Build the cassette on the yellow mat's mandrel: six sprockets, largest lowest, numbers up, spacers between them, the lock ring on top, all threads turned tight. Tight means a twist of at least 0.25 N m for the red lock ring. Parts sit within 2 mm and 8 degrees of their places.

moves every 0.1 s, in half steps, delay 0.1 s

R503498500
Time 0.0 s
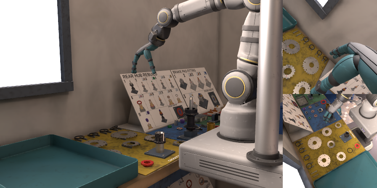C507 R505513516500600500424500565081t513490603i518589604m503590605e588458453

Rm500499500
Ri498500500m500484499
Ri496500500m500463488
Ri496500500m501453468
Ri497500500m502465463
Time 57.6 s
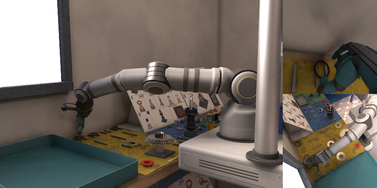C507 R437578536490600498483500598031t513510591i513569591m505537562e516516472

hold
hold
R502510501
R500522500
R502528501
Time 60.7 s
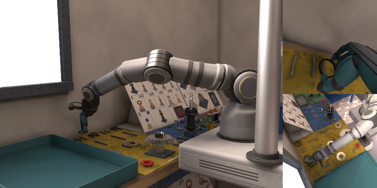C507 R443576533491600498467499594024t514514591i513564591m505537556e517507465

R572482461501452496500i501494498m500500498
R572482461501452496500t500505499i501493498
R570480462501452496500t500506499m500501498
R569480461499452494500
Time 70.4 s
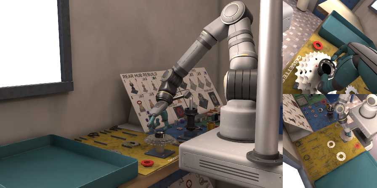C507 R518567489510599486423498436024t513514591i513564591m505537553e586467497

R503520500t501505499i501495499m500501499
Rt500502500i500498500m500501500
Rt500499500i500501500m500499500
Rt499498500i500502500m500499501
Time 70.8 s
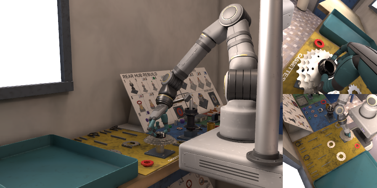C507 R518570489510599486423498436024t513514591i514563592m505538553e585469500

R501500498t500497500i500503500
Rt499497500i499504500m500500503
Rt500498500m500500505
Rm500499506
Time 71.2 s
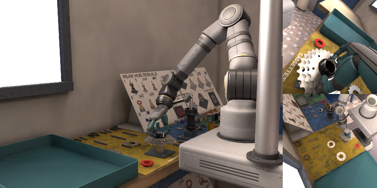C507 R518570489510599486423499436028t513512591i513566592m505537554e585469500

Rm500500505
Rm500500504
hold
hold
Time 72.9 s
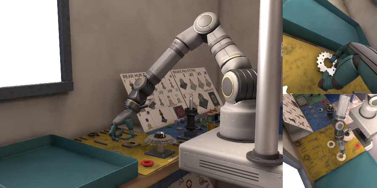C507 R484575488507599488408502462015t514520590i514558591m505537563e562475504

R489516501t500501500i500500501m500499500
R499504502502502501500i500498500
Ri499501501m500500501
Ri500501500
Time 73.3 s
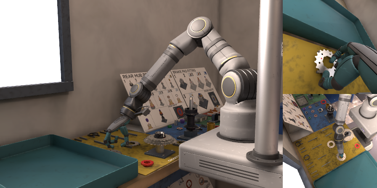C507 R481579488506599489406502466013t514521590i514557591m505536562e558478505

hold
R501506498
R501516498
R503526500
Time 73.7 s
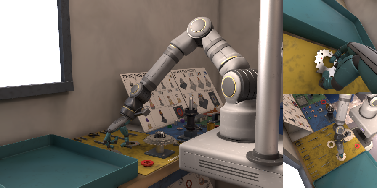C507 R481580488506599489406502466014t514521590i514557592m505537563e558478505

R503526500
R503520500
hold
R502504501
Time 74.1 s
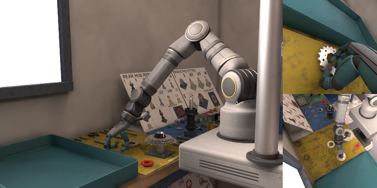C507 R481584488506599489406502466014t514521590i514557591m505537563e557481507

hold
Rt500505500i500495500
hold
Ri501495500
Rt500498500
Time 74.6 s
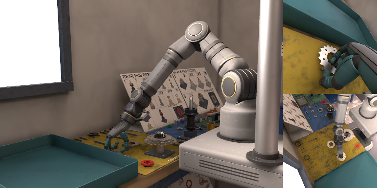C507 R481584488506599489406502466009t514524590i515554592m505537563e556482508

Rt500500499i500498499m500500499
Rt500503499i500496498m500500498
Rt501505498i501495497m500500497
Ri501496498m500500497
Rt501503499i501497499m500500497
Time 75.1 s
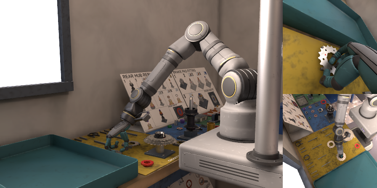C507 R481584488506599489406502466007t514525590i515552591m505537560e556482508

R501498498i500497500m500500497
R501494498t500503499
R501492498
R503488500
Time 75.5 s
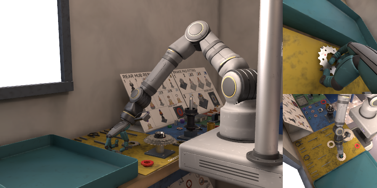C507 R481584488506599489406502466007t515525590i515552591m505537557e557481508

R503484500t500504498i501496498m500501499
R503480500t500506498i501494498m500501498
R501478498
R501480498
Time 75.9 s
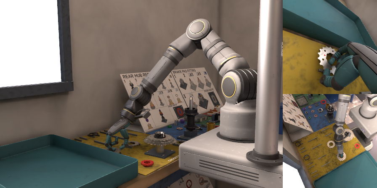C507 R481581488506599489406502466007t514525590i515552592m505538555e557480507

Rt501506498i501493497m500500498
hold
hold
hold
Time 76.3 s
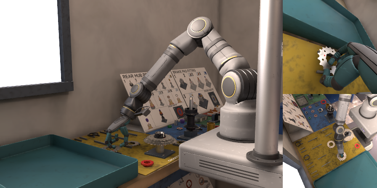C507 R481579488506599489406502466007t514525590i515551592m505538553e558478505

R514484501500498500500
R529466503500494500500
R550440505500490500500
R567424506500486500500
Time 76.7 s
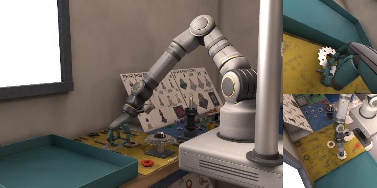C507 R483576488506599489407502464007t515525591i515551592m505538553e560477505

R585418508498482499500t500505498i501494496e581444453
R598426511498482499500e583448444
R610448511498480499500e580458444
R620474511496480499500e573470449
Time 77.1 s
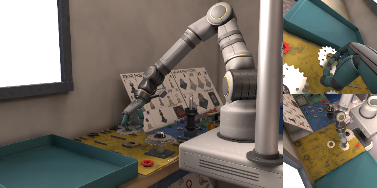C507 R497563490507599490410502456007t514525591i515551592m505538553e574467498

R623494511496480499500e564480457
R616504510496482499500e553486464
R593512507498486499500e539492481
R566518505498490499500e524500496
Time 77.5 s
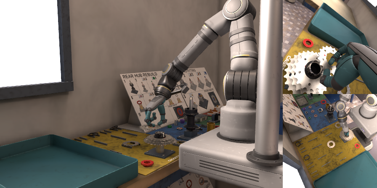C507 R517562492508599489416501446007t514525591i515551592m505538553e585463490

R537516502
hold
hold
hold
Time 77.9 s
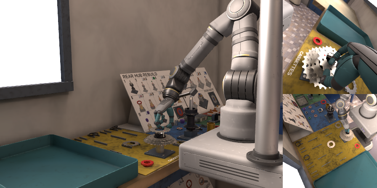C507 R523564493509599489417501444007t514525591i515551592m505538553e589463489

hold
R501504498504500493500
R501510496506502489500
R500510497506502489500t501505498i501496498
R501508498
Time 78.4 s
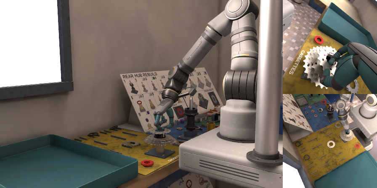C507 R523565493513599491417506444007t514525591i515551592m505538553e587463489

R503504500
R503504500
R503502500
hold
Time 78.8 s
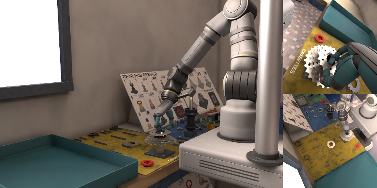C507 R523566493514599492417507444007t515525591i515551592m505538553e586463489

Rt500504499i500497499
hold
Rm500500501
hold
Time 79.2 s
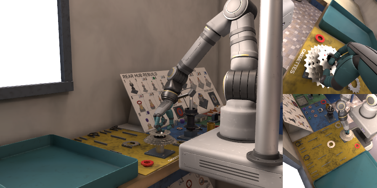C507 R524566493514599492417507444007t514525591i515551592m505538553e586463489

Rt500502499i500498499
Rt501500500i500499500m500500499
Rt500499500i500501500m500500499
Rt500498500i500502500
Rt499497500i499503500
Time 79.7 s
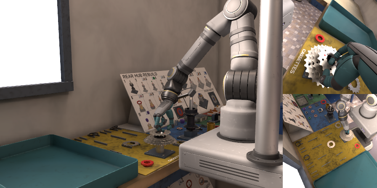C507 R524566493514599492417507444008t515524591i515551591m505538553e586463489

Rt499497500i499504500
Rt500496500i499507500m500499503
Rt500498500i499508500m500500505
Rm500500505
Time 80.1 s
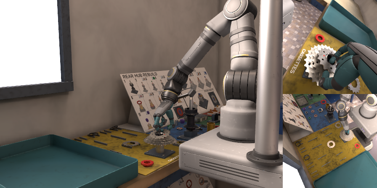C507 R524566493514599492417507444014t514520591i514557591m505537555e586463489

Ri500501500m500500505
Rm500500504
Rm500500503
Ri500499501
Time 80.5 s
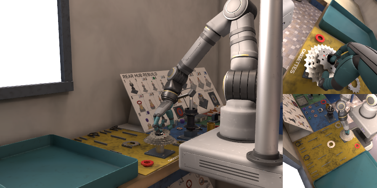C507 R524567493514599492417507444016t514520591i514559591m505537561e586463489

hold
Ri500499500
Rm500500501
R503498500
R504488501500500503500
R508478506499500504500
R516480516498500509500
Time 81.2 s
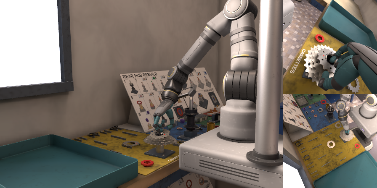C507 R524566493514599492417507444015t514520591i514558592m505537563e586463488

R522490523497502513500
R522502523498502512500
R516512516
R509518508500500503500
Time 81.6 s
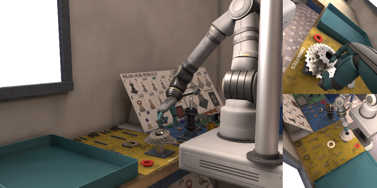C507 R526564496507599490416501445015t514520591i514558592m505537563e590463488

R506520502
R504514501
hold
R503502500500500500500
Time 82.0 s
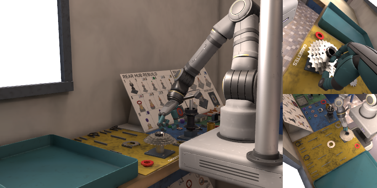C507 R527567497507599490417500445015t514520591i514558591m505537563e591464491

hold
hold
R500480500
R492464501500502500500t500499500i500502500
R460462511500512500500
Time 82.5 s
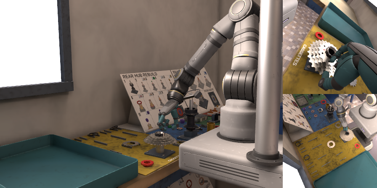C507 R527566497507599490416500445015t514520591i514558591m505537563e591464491

R425472521502522501500t500497500i500503500
R395484530502530501500
R380492536502536501500t500497500i500502500
R376502543502538501500t500497500i500502500
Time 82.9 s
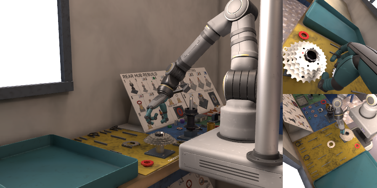C507 R514561501506599490410501456020t514517591i514561592m505537563e587464491

R379510553502540501500i499502500
R387518568503540503500t499498500i499502500
R394524578503540503500t499498500i499503500
R399530585503540503500
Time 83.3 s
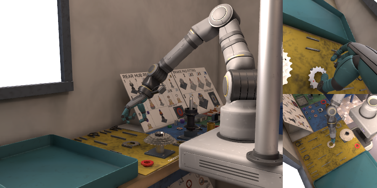C507 R493563510503599489403501477023t513515591i513564592m505537563e576468499

R400532586502540501500t500498500i500502500
R400532586502540501500t500498500i500502500
R400532586502540501500t499497500i500502500
R402532587504538501500
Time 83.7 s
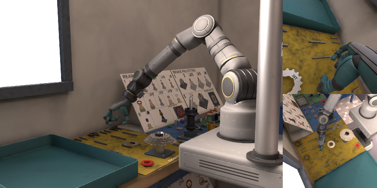C507 R476568525501599488400501500027t513512591i513567592m505537563e563476506

R402534587504538501500t500498500i500502500
R406536586502538501500
R412536578502536501500
R429534564502530501500
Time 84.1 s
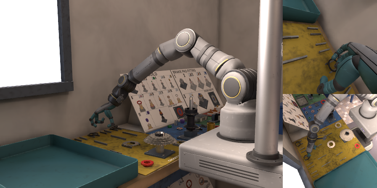C507 R459574540499599489403501522030t513510591i513569592m505537563e547488507

R449528546503522503500
R471518525503514503500
hold
R497502503
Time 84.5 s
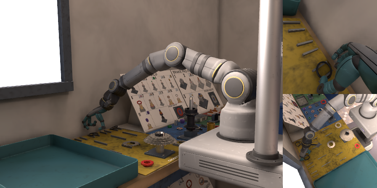C507 R450579547497599489406500534030t513510591i513569591m505537563e537499506

hold
hold
hold
R503510500
R504520501
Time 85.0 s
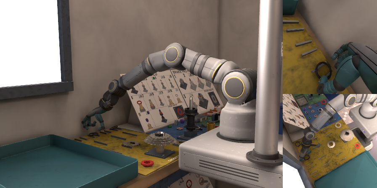C507 R450579547496599490406500535030t513510591i513569591m505537563e537500506

R503526503
R502524501500500500500
R503516500
hold
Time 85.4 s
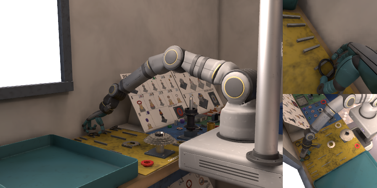C507 R450583547496599490406500535030t513510591i513569591m505537563e536502507

hold
Rt500502500i500497500
Rt500505500i500495500
Rt501505500
Rt500502499i500499499
Rt501504499i501496499m500500499
Rt500507498i501493498m500500497
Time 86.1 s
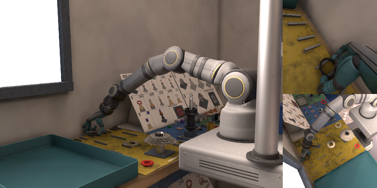C507 R450584547496599490406500535029t513511591i513568592m505537563e536503507

hold
R501490498t500505499i501493498m500500497
R504480498m500500497
R504470498t501503500i501493498
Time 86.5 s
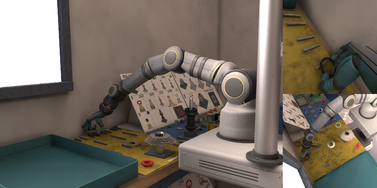C507 R450583548497599490406500535023t513516590i513566591m505537559e536503507

R503470500t501504500i501494499m500500497
R503480500t501505499i501494499
R501488498t500506499i501494499m500500498
Rm500500498
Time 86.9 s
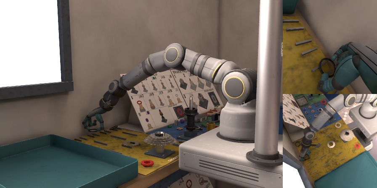C507 R450579547496599490406500535023t514515591i514565591m506537556e537500506

hold
hold
R522492482500488500500m500501498
R545484462501476498500
R567474444501464498500
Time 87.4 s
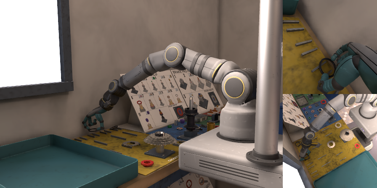C507 R450579547497599490406500533024t513515591i514565591m506537554e538499506

R580468431501458498500
R587466426501454498500
R589466423500452500500
R588466422498450499500
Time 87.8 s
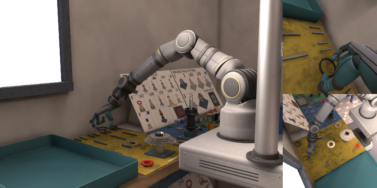C507 R463574537499600491401501512024t513515591i514565591m506538552e549488508

R588468422498450499500
R586466424500450497500
R588466425500450497500
R589466423497450497500
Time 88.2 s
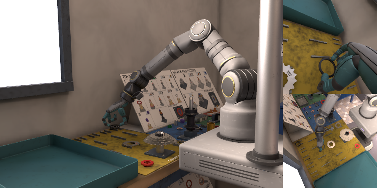C507 R478569524502600492401501483024t513515591i514564591m506538552e562479508

R589468423497450497500
R589470423495452496500
R589474423495452496500
R589480423495452496500e536468462
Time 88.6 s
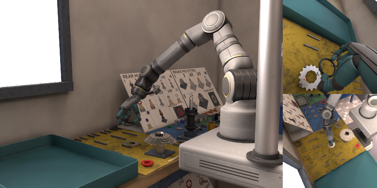C507 R493563511506600493410502456024t513515591i514564591m506538552e572472504

R591488422495450496500e532470461
R589498423494452498500e525474464
R587506426494454498500t501507498e523480469
R572514438494460498500e516490484
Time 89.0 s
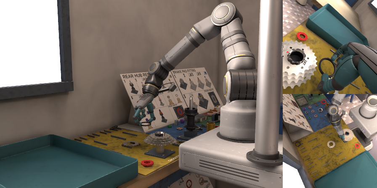C507 R508561498509599493426502432024t513515591i514564591m506538552e578467497

R554520454497468497500
R530516473497480497500
hold
hold
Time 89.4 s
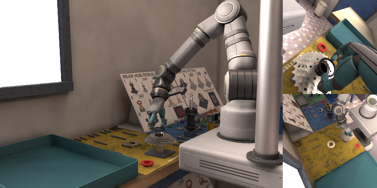C507 R518564490512599493441501419024t514516590i514565592m506538552e580466495

hold
hold
R502504501493500499500
R503510503487502500500
R503512503
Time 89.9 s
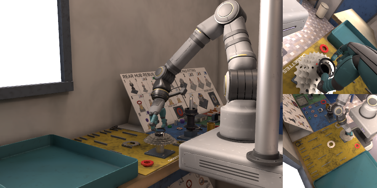C507 R518564489512599492442501418024t514516590i514565592m506538552e580466496

R503512503493500502500
R503514500
R503516500t500505499i500495499
R501514498t500502500i500498500
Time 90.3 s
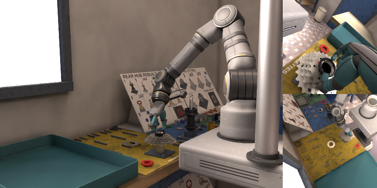C507 R518567489512598486442496419024t514516590i514565592m506538552e581469501

Rt500499500i500501500
R501502498t500498500
Rt499497500i500502500
Rt498496501i500503500m500499503
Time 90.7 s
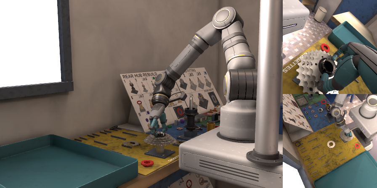C507 R518569489512598486442496418024t513515590i513565592m506538552e580470502

Rm500500505
Rt500498500m500500505
Rt500498500m500500505
Rm500499504
